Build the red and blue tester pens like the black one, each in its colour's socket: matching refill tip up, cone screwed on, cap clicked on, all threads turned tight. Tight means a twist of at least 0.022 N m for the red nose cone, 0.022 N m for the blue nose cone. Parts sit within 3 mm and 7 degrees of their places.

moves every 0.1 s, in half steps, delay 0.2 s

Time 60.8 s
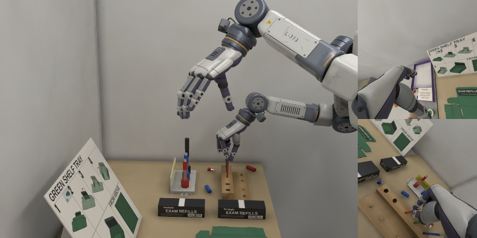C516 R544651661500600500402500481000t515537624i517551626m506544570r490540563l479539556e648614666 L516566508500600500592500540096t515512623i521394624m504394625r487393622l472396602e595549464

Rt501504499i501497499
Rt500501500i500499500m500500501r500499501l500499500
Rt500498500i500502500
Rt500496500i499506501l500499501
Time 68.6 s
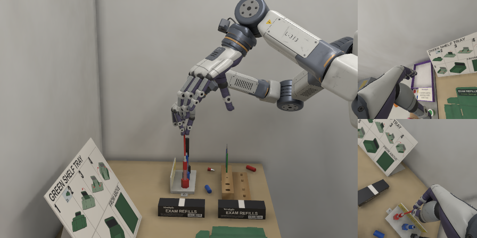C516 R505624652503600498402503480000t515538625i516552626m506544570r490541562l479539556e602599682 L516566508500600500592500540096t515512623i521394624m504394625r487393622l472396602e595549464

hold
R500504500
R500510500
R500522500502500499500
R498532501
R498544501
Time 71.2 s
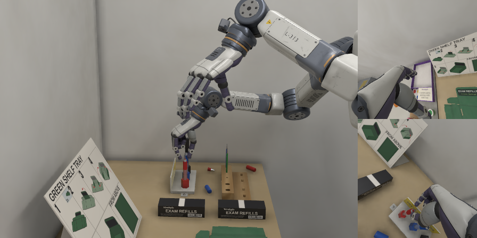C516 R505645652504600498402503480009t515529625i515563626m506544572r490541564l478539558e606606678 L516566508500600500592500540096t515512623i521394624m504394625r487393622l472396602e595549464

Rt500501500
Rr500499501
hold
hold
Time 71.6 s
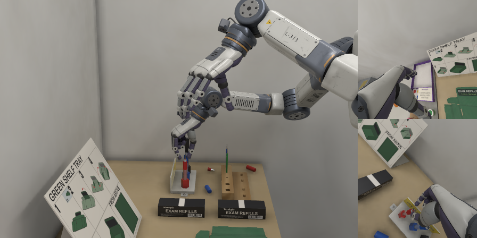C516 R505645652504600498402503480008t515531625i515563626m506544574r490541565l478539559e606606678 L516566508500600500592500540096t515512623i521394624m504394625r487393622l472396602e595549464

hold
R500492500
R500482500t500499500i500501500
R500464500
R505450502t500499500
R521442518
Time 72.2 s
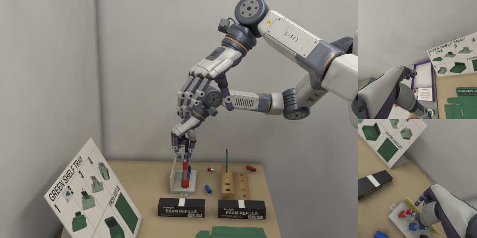C516 R505644652504600498402503480008t515531624i515563626m506544574r490540566l478539559e605606678 L516566508500600500592500540096t515512623i521394624m504394625r487393622l472396602e595549464

R545446537
R570462558501500502500
R586476569
R593490575501500502500
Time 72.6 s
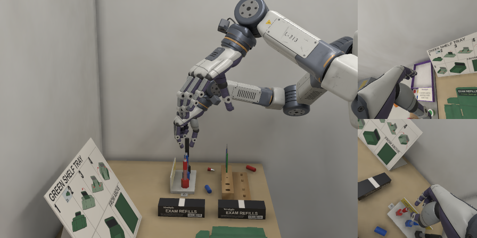C516 R508634655504600499402503481009t515530624i515564626m506544574r490540566l478539559e608603681 L516566507500600500592500540096t515512623i521394624m504394625r487393622l472396602e595549464

R593496577501500502500
R593504577
R591508576503500501500
R588512573
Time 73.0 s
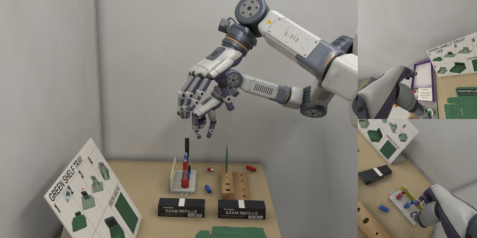C516 R525631668502600499402501481009t515530624i515564626m506544574r490540566l478539559e626605680 L516566508500600500592500540096t515512623i521394624m504394625r487393622l472396602e595549464

R579514565503500501500
R557528547
R534540528
R512540510500500500500
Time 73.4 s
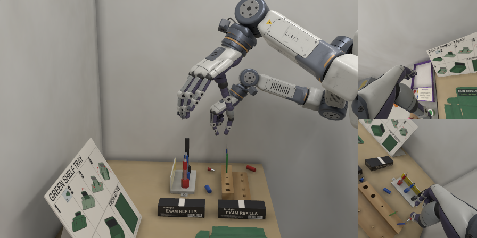C516 R541633682500600500402500481009t515530624i515564626m506544574r490540566l478539559e642606677 L516566508500600500592500540096t515512623i521394624m504394625r487393622l472396602e595549464

R503530503
R500516500
hold
hold
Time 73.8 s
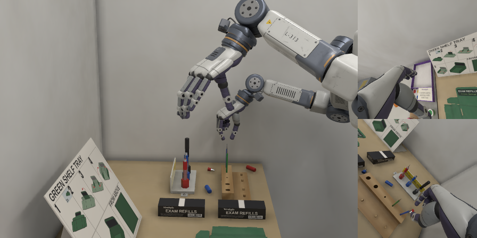C516 R546639686500600500402500481009t515530624i515564626m506544574r490540566l478539559e646607674 L516566508500600500592500540096t515512623i521394624m504394625r487393622l472396602e595549464

hold
hold
hold
hold
hold
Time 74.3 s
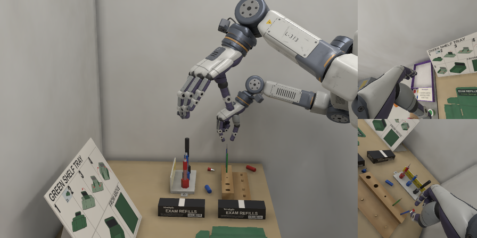C516 R546640686500600500402500481009t515530624i515564626m506544574r490540566l478539559e646607673 L516566508500600500592500540096t515512623i521394624m504394625r487393622l472396602e595549464

R500506500
R499512498
R499524498
R499534498
R500540500
R500538500
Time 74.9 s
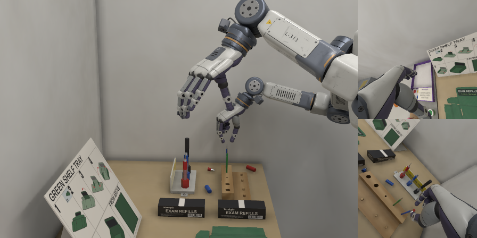C516 R546642685500600500402500481009t515530624i515564626m506544574r490540566l478539559e646608673 L516566508500600500592500540096t515512623i521394624m504394625r487393622l472396602e595549464

R500530500
R500522500
hold
R500504500
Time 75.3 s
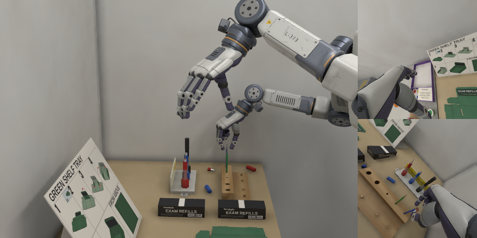C516 R546649685500600500402500481009t515530624i515564626m506544574r490540566l478539559e647610671 L516566508500600500592500540096t515512623i521394624m504394625r487393622l472396602e595549464

hold
Rt500505500i500494500
hold
Rt500505500i501493500
Rt500505500i501493500
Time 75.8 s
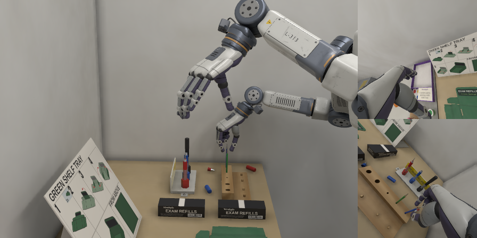C516 R546651685500600500402500481008t515531624i515563626m506544574r490540566l478539559e647610670 L516566508500600500592500540096t515512623i521394624m504394625r487393622l472396602e595549464

Rt500505500i501493500
Rt500505500i501494499
Rt500502499
Rt500505498i501493498m500500498r500501498l501500499
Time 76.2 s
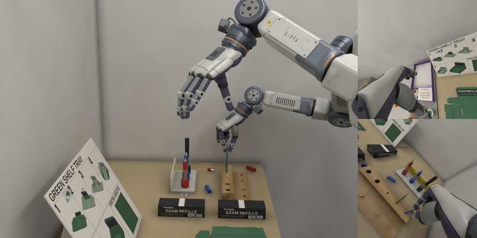C516 R546651685500600500402500481000t515537625i516554626m506544574r490540566l478539559e647610670 L516566508500600500592500540096t515512623i521394624m504394625r487393622l472396602e595549464

Rm500500497r500500497l501500498
Rt501507498i501494498m500500497r500500497l501500497
Rm500500497r500500497
Rt501506499m500500497l500501498
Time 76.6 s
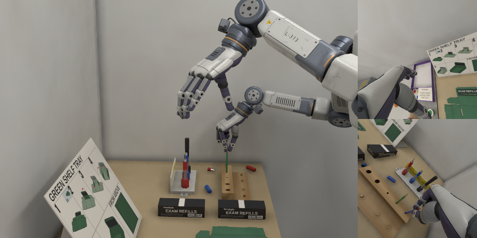C516 R546651685500600500402500481000t515537624i517552626m506544572r490540564l479539558e647610670 L516566508500600500592500540096t515512623i521394624m504394625r487393622l472396602e595549464

R500494500
R500486500t501505499r499501499
R500472500i500496499
R500460500
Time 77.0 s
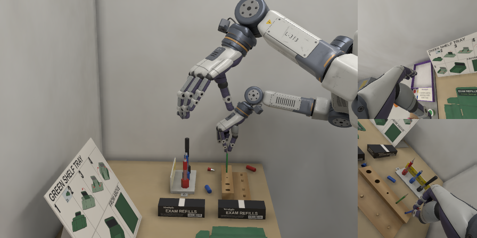C516 R546650685500600500402500481000t515538625i517552626m506544569r490540562l479540555e647610671 L516566508500600500592500540096t515512623i521394624m504394625r487393622l472396602e595549464

R500444500t502504499m500500501
R500436500
R500438500r500500501l500499501
R500448500
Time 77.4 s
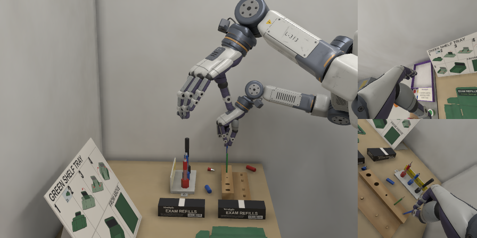C516 R546644685500600500402500481000t515538625i516552626m506544569r490541561l479540555e647608673 L516566508500600500592500540096t515512623i521394624m504394625r487393622l472396602e595549464

R500462500
R500476500
hold
Rt499503499
